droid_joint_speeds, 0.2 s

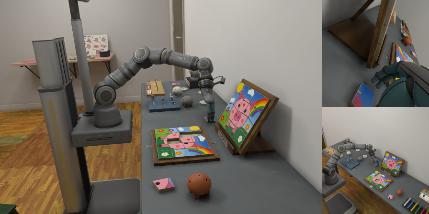R joints -15 48 -53 70 1 66 77, 526 -245 29, 2 0 -100, -19 -98 0, 53, tips 13 6 105, 20 71 106, 5 71 105. Torso joints 349. Base. Camera 258 -1199 420, 6 94 -33, 100 -8 -5

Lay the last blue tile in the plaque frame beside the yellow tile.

[0.01, 0.05, 0.03, 0.03, 0.01, -0.07, 0.03, 0.43, 0.000, 0.008, 0.000, 0.000, -0.018, 0.000, 0.000, -0.022, 0.000, 0.000, 0.000, 0.000, 0.00]
